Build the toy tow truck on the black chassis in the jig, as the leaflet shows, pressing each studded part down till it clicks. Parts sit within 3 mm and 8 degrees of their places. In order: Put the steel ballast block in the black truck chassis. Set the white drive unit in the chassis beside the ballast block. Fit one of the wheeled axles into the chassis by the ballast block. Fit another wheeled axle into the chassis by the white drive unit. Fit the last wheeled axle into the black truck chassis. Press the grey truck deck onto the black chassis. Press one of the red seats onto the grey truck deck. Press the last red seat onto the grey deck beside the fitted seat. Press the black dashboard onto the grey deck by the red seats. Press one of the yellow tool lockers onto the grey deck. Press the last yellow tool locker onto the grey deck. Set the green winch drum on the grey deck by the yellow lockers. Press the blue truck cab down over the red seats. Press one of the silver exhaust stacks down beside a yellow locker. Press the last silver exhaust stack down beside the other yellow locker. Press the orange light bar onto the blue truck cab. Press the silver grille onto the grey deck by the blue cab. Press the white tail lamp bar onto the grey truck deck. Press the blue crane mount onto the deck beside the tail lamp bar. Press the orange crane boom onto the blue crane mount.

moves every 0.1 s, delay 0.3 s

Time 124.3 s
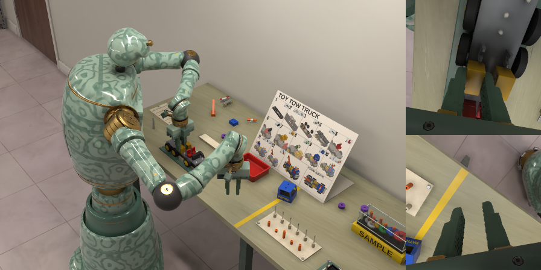C535 R523813605500600501400500504024e469774558 L473835698501600499578500562019e482766770

hold
hold
hold
hold
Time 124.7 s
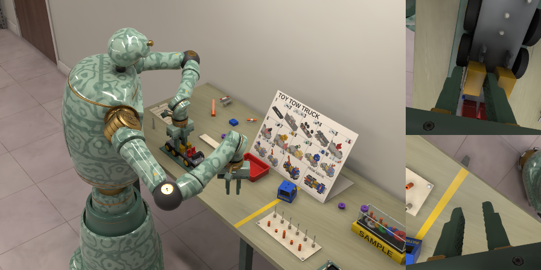C535 R523813605500600500400500504024e469774558 L473835698500600499578500562024e482767770

hold
L500490500
L500479501
L503470506
L508466512
L514467519
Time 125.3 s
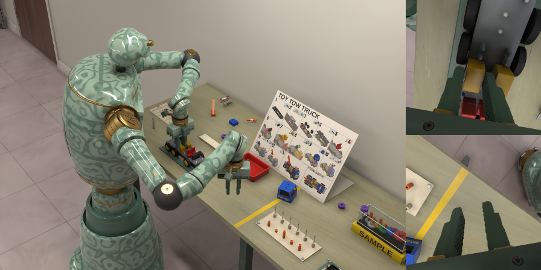C535 R523813605500600500400500504024e469774558 L473832698500600499578500562024e482765770

L517470524
L517476525501500500500e486486524
L515482522
L512491516
